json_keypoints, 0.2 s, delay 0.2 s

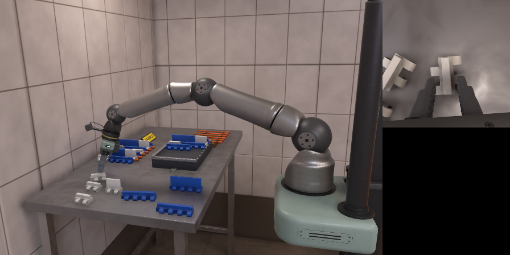R 809 -60 51, 31 16 -94, 46 -89 -1, 28. Base. Camera 149 1017 507, 25 -94 -24, -97 -25 -2
{"arm": {"points": [771.9, -80.0, 163.2, 797.5, -39.0, 50.8, 819.6, -81.9, 50.5]}, "base": [0.0, 0.0, 0.000]}

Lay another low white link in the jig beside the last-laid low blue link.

{"arm": {"points": [779.0, -76.4, 144.4, 804.8, -36.4, 31.7, 826.9, -79.3, 31.8]}, "base": [0.0, 0.1, 0.000]}
